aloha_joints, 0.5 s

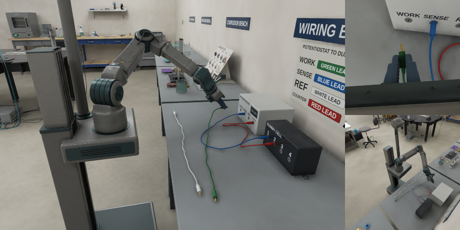R joints -61 60 -71 116 -67 -44 -78, 643 101 929, 62 8 -78, 11 -99 -1, 11. Torso joints 530. Base. Camera 140 -969 1375, 19 90 -40, 98 -21 -1
[-1.066, 1.055, -1.234, 2.019, -1.175, -0.774, -1.356, 0.10, 0.530, 0.000, 0.000, 0.000]

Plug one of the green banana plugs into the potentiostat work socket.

[-1.001, 1.137, -1.170, 1.818, -1.338, -0.592, -0.941, 0.00, 0.531, 0.000, 0.000, 0.000]
